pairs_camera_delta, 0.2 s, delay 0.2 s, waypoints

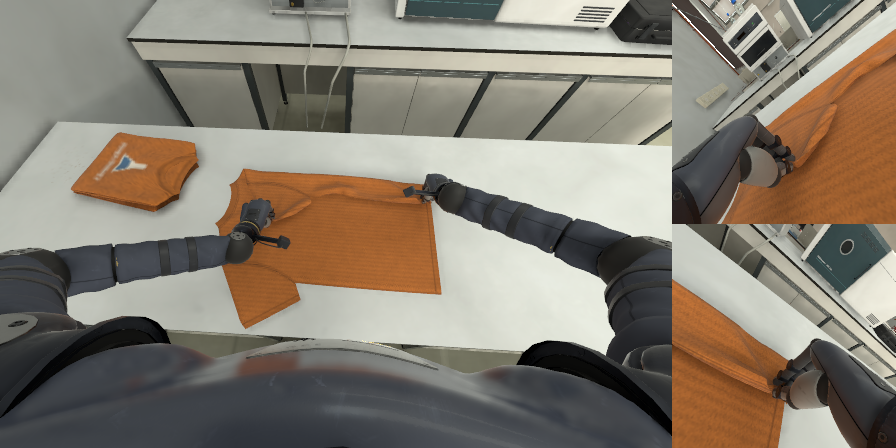R 285 -85 821, 2 37 93, 16 -92 36, 0, tips 15 37 126, 22 51 126, 1 52 127, -12 47 122, -28 49 109. L -203 -21 788, 2 14 99, -5 99 -14, 0, tips 13 -41 124, 21 -49 125, 2 -49 126, -13 -47 121, -28 -49 109. Base. Head 3 62. Camera 725, 0 -47 -88

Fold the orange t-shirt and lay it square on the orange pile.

R: position x=+6 y=+5 z=+4 rotation rx=+3.7 ry=-1.5 rz=-3.5 thumb thumb_x=+5 thumb_y=+42 thumb_z=-22 index index_x=-3 index_y=-21 index_z=-10 middle middle_x=+4 middle_y=-14 middle_z=-7 little little_x=+0 little_y=+1 little_z=+0 | L: position x=-2 y=+3 z=+3 rotation rx=+0.0 ry=+0.2 rz=+0.4 grip=+1 thumb thumb_x=+6 thumb_y=-35 thumb_z=-19 index index_x=-3 index_y=+21 index_z=-11 middle middle_x=+4 middle_y=+11 middle_z=-6 ring ring_x=+0 ring_y=-1 ring_z=+1 little little_x=+0 little_y=+0 little_z=+0 | base forward=+0 left=+0 turn_left=+0.0 | head pan=+0.1 tilt=-0.1
